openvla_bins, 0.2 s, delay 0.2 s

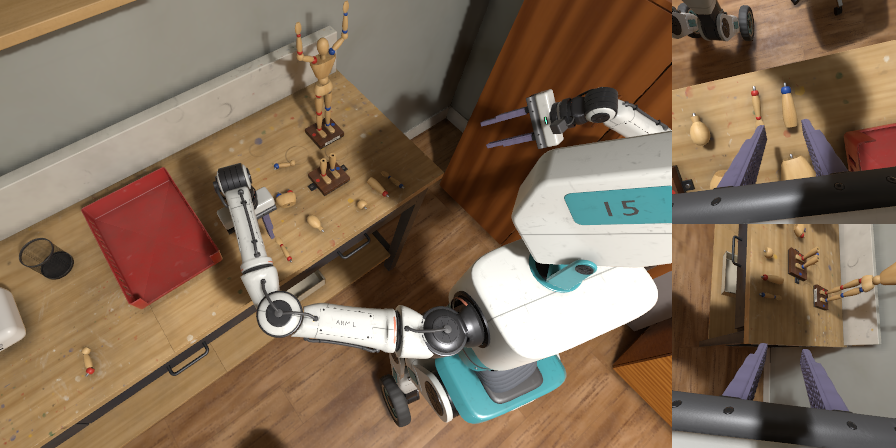R 416 -245 1060, -66 7 75, -34 -91 -22, 50. L -205 41 1053, 5 52 85, -84 48 -25, 53. Base. Camera 1040, 2 -47 -88

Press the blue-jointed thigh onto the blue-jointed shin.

128 128 128 128 128 128 99 128 131 131 128 128 128 105 128 128 128
